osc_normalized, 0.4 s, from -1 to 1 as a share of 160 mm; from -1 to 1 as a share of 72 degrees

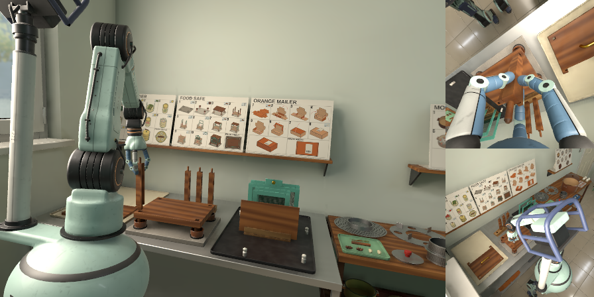R 353 110 268, 1 -5 -100, 89 46 -2, 14, tips 0 -19 145, 3 2 145, -20 11 146. Base. Camera -630 -510 533, 96 24 -14, 25 -97 5

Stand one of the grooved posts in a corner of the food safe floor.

[-0.006, -0.003, -0.054, 0.001, -0.004, 0.004, 0.99, 0.000, 0.000, 0.000, 0.000, 0.000, 0.000, 0.000, 0.000, 0.000, 0.000, 0.000, 0.000]
